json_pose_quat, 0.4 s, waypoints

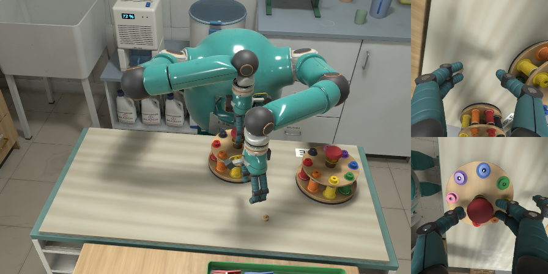R 403 -23 140, 0 0 -100, 100 8 0, 57, tips 0 -37 145, 12 36 146, -12 36 146. L 584 -4 90, 0 0 -100, -96 -27 0, 60, tips 0 39 145, 12 -38 146, -12 -38 146. Base. Camera 1326 -158 920, -76 3 -65, 3 100 1
{"right": {"position": [0.403, -0.023, 0.140], "rotation": [0.003, 0.677, 0.736, 0.000], "gripper": 0.057, "thumb": [0.000, -0.037, 0.145], "index": [0.012, 0.036, 0.146], "middle": [-0.012, 0.036, 0.146]}, "left": {"position": [0.584, -0.004, 0.090], "rotation": [0.001, 0.796, -0.605, 0.001], "gripper": 0.060, "thumb": [0.000, 0.039, 0.145], "index": [0.012, -0.038, 0.146], "middle": [-0.012, -0.038, 0.146]}, "base": [0.000, 0.000, 0.000]}

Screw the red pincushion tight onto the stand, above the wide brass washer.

{"right": {"position": [0.403, -0.024, 0.141], "rotation": [0.002, 0.357, 0.934, 0.000], "gripper": 0.035, "thumb": [0.000, -0.027, 0.145], "index": [0.012, 0.027, 0.146], "middle": [-0.012, 0.027, 0.146]}, "left": {"middle": [-0.012, -0.038, 0.147]}}
